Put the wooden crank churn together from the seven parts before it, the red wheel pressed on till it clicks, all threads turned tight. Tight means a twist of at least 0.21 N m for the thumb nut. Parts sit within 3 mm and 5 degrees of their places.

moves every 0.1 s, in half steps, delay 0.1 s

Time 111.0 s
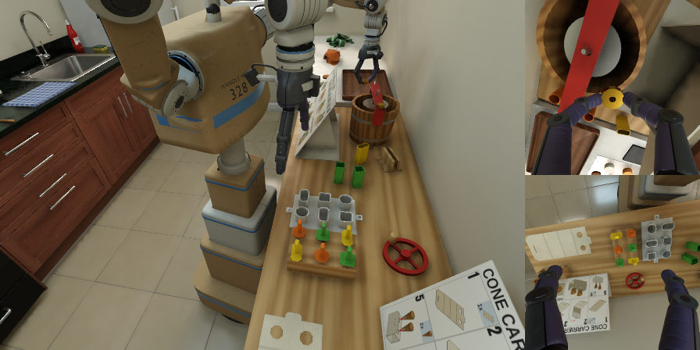C541 R510576359500600500538500593126t500426646i500574647e454504350 L599625546500600499403500474023t500520646i500481646e549543562

Lt500485494i500521492 B488517488
L495496503500500500500 B482526481
B477533476
B474539471
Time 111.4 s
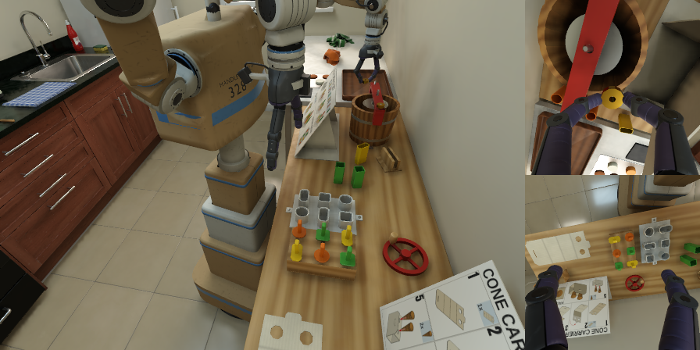C541 R505577364500600500541500591126t500426646i500574647e449504358 L600625548500600500403500477023t500520645i500480646e551543567

B471544468
B471544468
B471544469
B473541471
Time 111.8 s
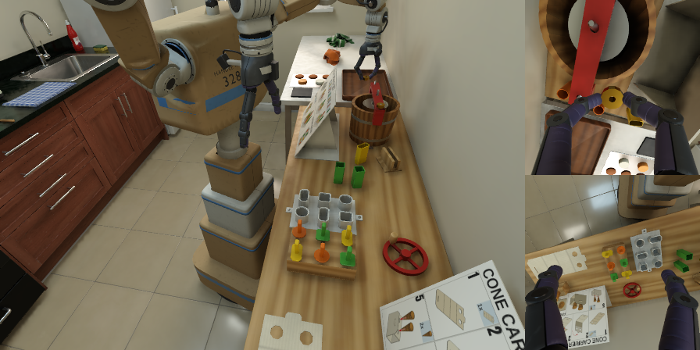C541 R493576382500600500548500588126t500426646i500574647e437504379 L604625556500600499401500486023t500520645i500480646e556543578

B477534476
L496496497 B482527481
B489517488
B495508494
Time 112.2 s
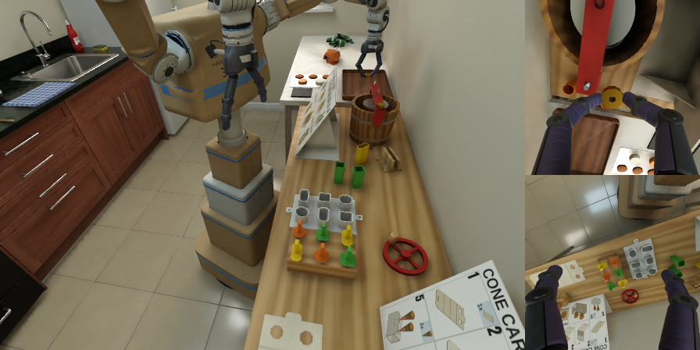C541 R484576397500600500554500584126t500426646i500574647e428504398 L607625563500600499400500493023t500520645i500480646e561543587

hold
hold
L496496502
hold
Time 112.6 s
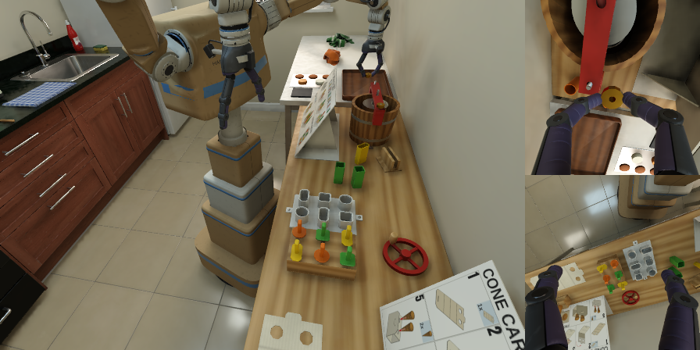C541 R483577398500600500555500583126t500426646i500574647e427504401 L607625563500600500400500494023t500520645i500480646e562543589

hold
hold
hold
hold
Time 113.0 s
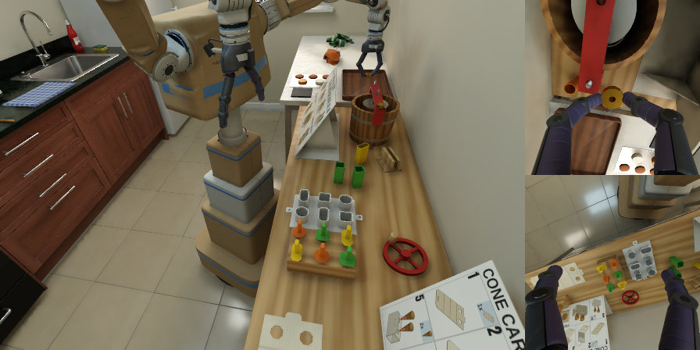C541 R483576399500600500555500583126t500426646i500574647e427504401 L607625563500600499400500494023t500520645i500480646e562543589

L512496497
L529496497
L535498496
L533500496
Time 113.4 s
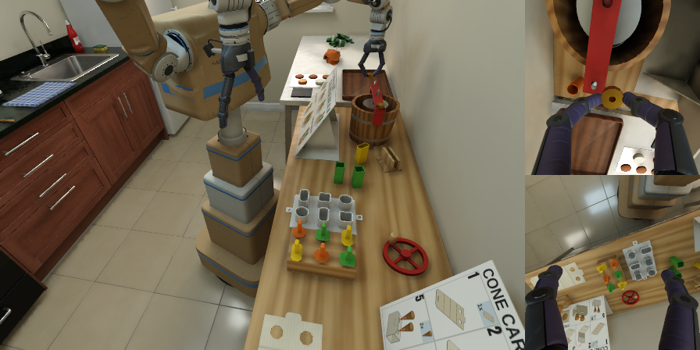C541 R483576398500600500555500583126t500426646i500574647e427504401 L611625563500600499400500494023t500520645i500480646e563543585

L525506497502500498500
L514510498
L506514501
L498514502
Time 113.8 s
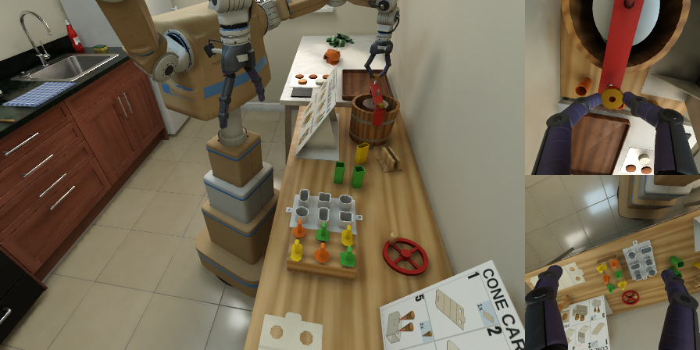C541 R483576398500600500555500583126t500426646i500574647e427504401 L617627562500600500400500494023t500520645i500480646e566545578

L496512500
L496512500
L496512500
L496512500
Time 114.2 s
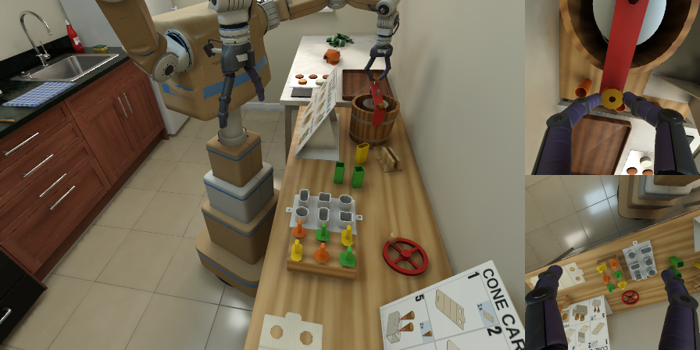C541 R483576398500600500555500583126t500426646i500574647e427504401 L617630562500600500400500494023t500520645i500480646e566547577

L496506500
hold
hold
L496496498500548500500
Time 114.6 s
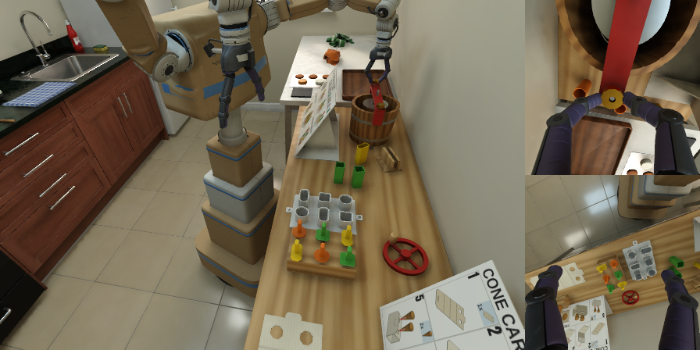C541 R483576398500600500555500583126t500426646i500574647e427504401 L617633563500600500400500494023t500520645i500480646e566548578

L496496498500596500500
L496496500500620500500
L496496500500620500500e503504490
L494496499500620500500
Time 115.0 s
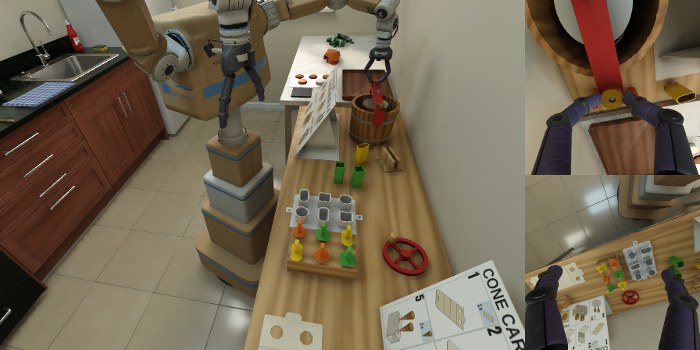C541 R483576398500600500555500583126t500426646i500574647e427504401 L617633563500600500411500546023t500520645i500480646e566546577

L494496499500620500500e503506492
L494496499500622500500
L494496499500622500500e503506488
L494496499500622500500
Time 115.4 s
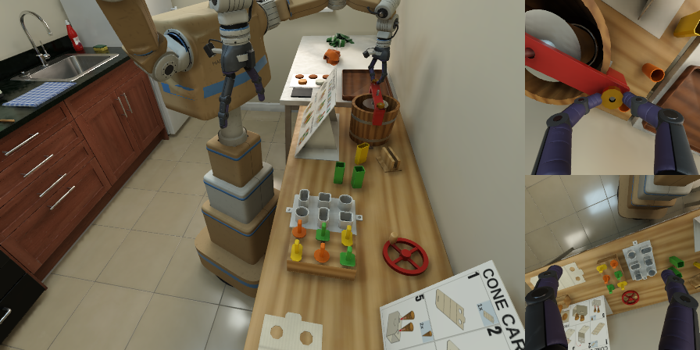C541 R483576398500600500555500583126t500426646i500574647e427504401 L617633562500600500476500597023t500520645i500480646e566547578

L494496499500622500500e501502492
L494496499502622500500
L494496499502620500500e503508492
L494496501500622500500
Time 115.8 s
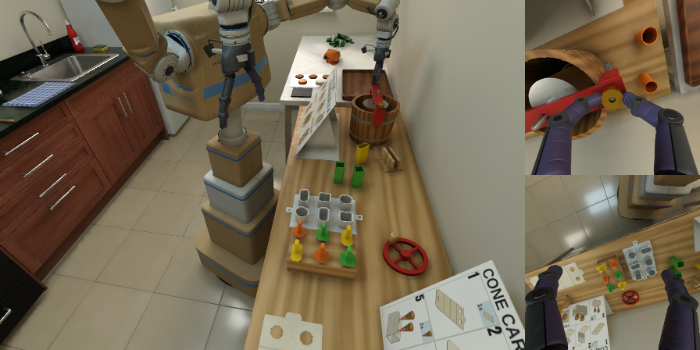C541 R483576398500600500555500583126t500426646i500574647e426504401 L617633562500600500559500581023t500520645i500480646e566546577

L494496501500620500500e503506494
L494496501500620498500
L494496501500620498500e503506492
L496496502500622500500
